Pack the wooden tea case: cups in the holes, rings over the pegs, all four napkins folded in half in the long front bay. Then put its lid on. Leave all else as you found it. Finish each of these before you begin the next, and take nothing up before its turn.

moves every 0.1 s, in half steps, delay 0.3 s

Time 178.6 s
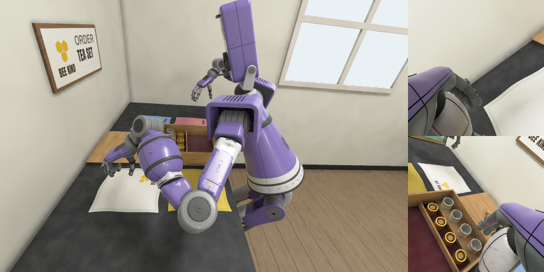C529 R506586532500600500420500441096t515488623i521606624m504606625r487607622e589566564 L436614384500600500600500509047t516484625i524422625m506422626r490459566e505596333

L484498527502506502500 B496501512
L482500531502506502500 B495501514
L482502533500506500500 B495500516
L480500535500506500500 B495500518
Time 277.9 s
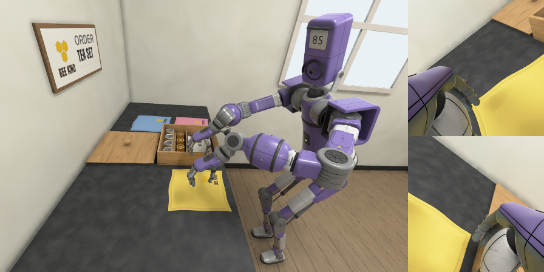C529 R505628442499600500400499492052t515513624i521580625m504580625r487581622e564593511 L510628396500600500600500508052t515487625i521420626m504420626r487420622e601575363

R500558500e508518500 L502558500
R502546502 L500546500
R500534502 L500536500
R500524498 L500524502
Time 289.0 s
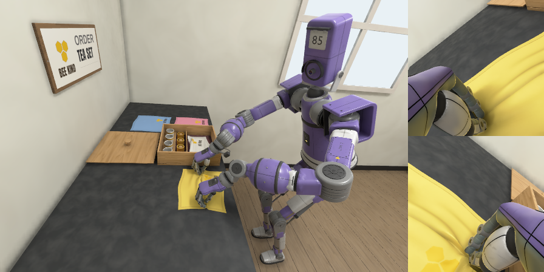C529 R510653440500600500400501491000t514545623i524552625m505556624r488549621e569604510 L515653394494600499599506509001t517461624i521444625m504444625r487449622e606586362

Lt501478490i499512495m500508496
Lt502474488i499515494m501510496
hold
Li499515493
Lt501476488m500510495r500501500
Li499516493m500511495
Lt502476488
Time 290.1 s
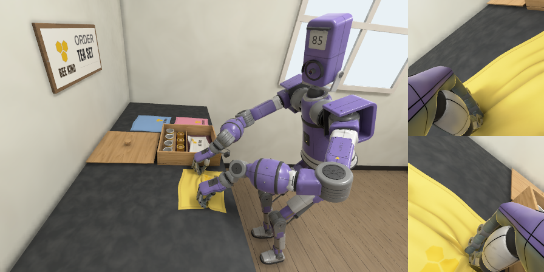C529 R510653440500600500400501491000t514545623i524552625m505556624r488549621e569604510 L516653394494600499599506509000t515453621i519446624m504453622r487451622e606586362

R502506500 L498504498t503480490
R502502500 L498500500500500498500
hold
hold
hold
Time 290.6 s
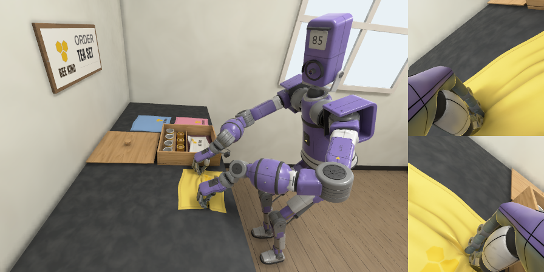C529 R510653440501600500400501491000t514545623i524552625m505556624r488549621e569604510 L516653394494600499599506510000t516452621i521446625m504453623r487451622e607586361

R500500500t504522489i495484493 L500500500t503482491i498516493
Rt503513493i496490495m500497498r499504500 Lt501491496i498510496m500498500r500496500
Rt501497500i496501499m500502500r499510500 Lt500506501i499500499m500492501r500490500
Rt501487502i496510500m499506501r500509500 Lt499516503i500493500m500490502r501492499
Rt503485503i499511500r500508500 Lt499516503i500493500r500490500
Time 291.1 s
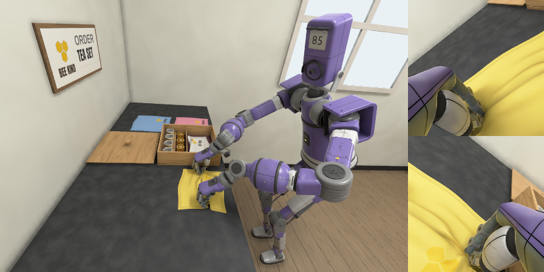C529 R510653440501600500400501491000t514545623i525551625m505556624r488549621e569604510 L516653394495600499599505509000t516452621i522445625m504452623r487451622e606586362

Rt503486502i498510500r500506500 Lm500492502
Rt500495500i499504500 Lt500507501i500498500
Ri499500500 Lt500505501
Rt499502500
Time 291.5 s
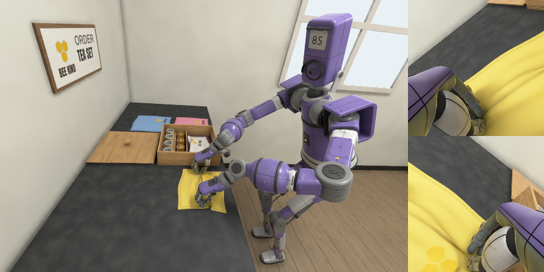C529 R510653440501600500400501491009t515536624i522559625m504561625r487559621e569604510 L516653394495600499599505509006t515463623i521440625m504443624r488442621e606586362

Lt500504501
Rt500504500m500499500r500495500
Rt501508498i500497499m500497499r500494500
Lt500503501
Rt500503499r500497500
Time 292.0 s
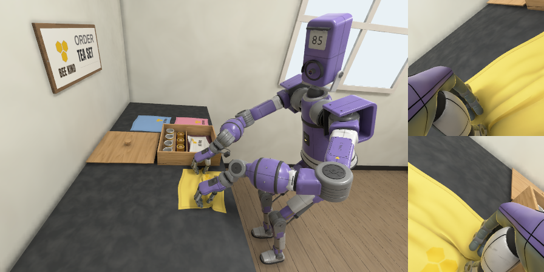C529 R510653440501600500400501491015t515532624i521562625m504562625r487563621e569604510 L515653394495600499599505509015t515468624i521438625m504438626r487438622e606586362

Rt499494501i500502501m500503500r500505500
Rm500503501
hold
R500496500t500498501 L500500500500500498500
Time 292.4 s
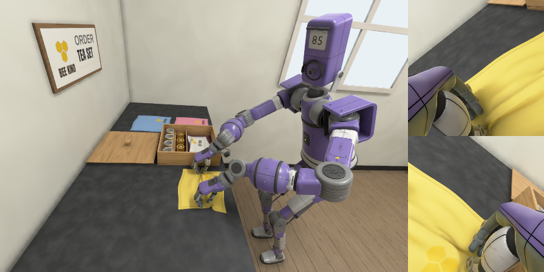C529 R510653440501600500400501491006t516538623i521559624m504559625r487557621e569604510 L515653394495600499599505509015t515468624i521438625m504438626r487438622e606586362

R498490500 L498492500500500496500
R494484498 L492484499502500494500t500503501
R488478497 L482478497501500492500t500499500
R478480495500498498500 L470482498501500492500
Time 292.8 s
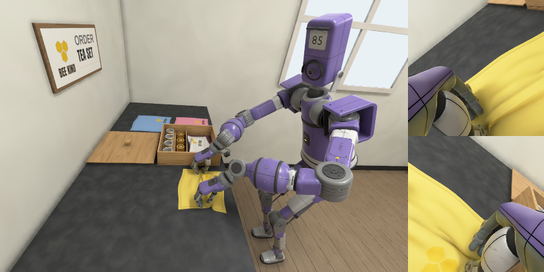C529 R510653440501600500400501491015t515532624i521562625m504562625r487562621e569604510 L516653394496600499599504509015t515469624i521438625m504438626r487438622e606585362

R466490496 L456490497
R458498497 L446496495t500498499
R454498497 L446498495
R458500495e492468470 L446498497
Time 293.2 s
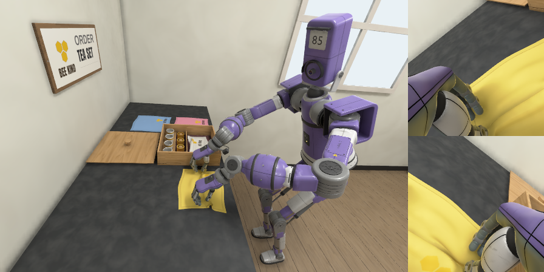C529 R507649440502600500400502491015t515532625i521562625m504562626r487562621e568601508 L512649394501600500600499509017t515470625i521438625m504438626r487438622e602584364

R462500496e490462475 L450498497
R466504498e495466476 L458504497
R480514499e501484482 L472514498
R490520501e503496488 L484520499
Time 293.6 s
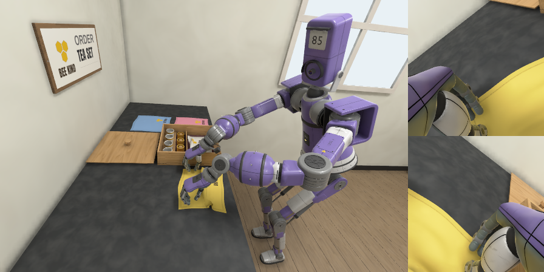C529 R498648439502600500400502490015t515532625i521562625m504562626r487562621e567596502 L500649393502600501600498509015t515468624i521438625m504438626r487438622e594584371

R496516498e503498492 L492518499
R498510500e502500496 L498514498
hold
hold
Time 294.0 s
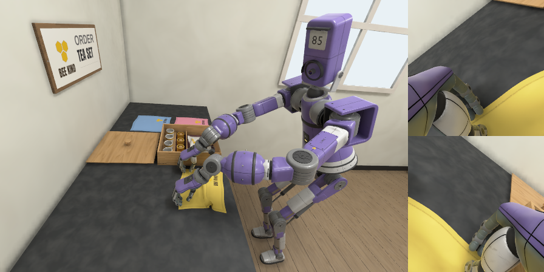C529 R493651439502600500400502490015t515532625i521562625m504562626r487562621e566591497 L493651393502600501600498509015t515468624i521438625m504438626r487438622e588586377

hold
R500502500 L500500500
hold
hold
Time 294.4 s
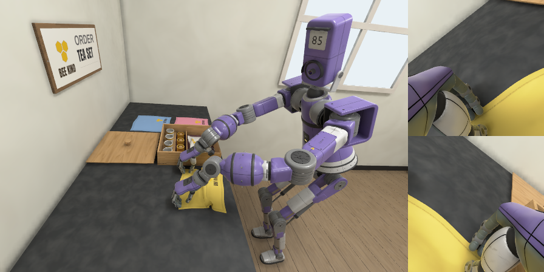C529 R492652439502600500400502491015t515532625i521562625m504562626r487562621e566591496 L493653392502600501600498509015t515468624i521438625m504438626r487438622e588586378

hold
R500502500 L500502500
L500504500
R500504500 L500506500
hold
R500502498
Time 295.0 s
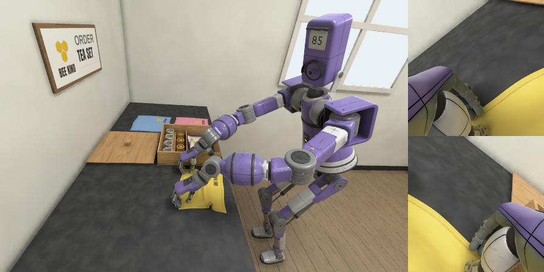C529 R492653439502600500400502491015t515532625i521562625m504562626r487562621e566591496 L493653392502600501600498509015t515468624i521438625m504438626r487438622e588587378

Lm499499500
hold
Rm501500500 Li499499501
Ri501500500
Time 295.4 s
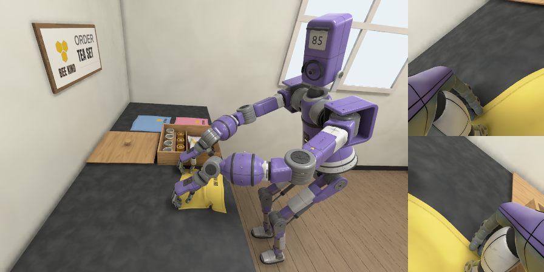C529 R492653439502600500400502491015t515532625i521562625m504562625r487562621e567591496 L493653392501600501600499509014t515468624i521439625m504439625r487438622e588587378

R500502500 L500506500
hold
Lm501500500
Li501497500
Ri499501500 Li501497500
Li501497501
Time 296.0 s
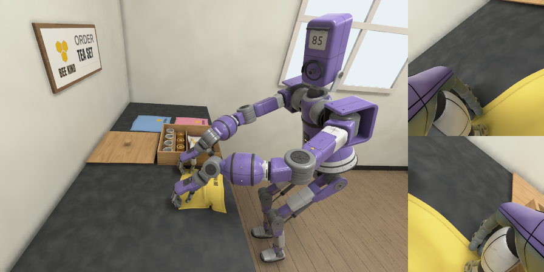C529 R492653439502600500400502491015t515532625i521562625m505562625r487562621e567592496 L493653393501600501600499509014t515468624i520440625m504438625r487438622e588587378

Rm499500500 Li500497501 B504500500
B515500500
L498506500i500496501 B529499500
B537498500
Li500500501 B532499500
Li500501500 B519500500
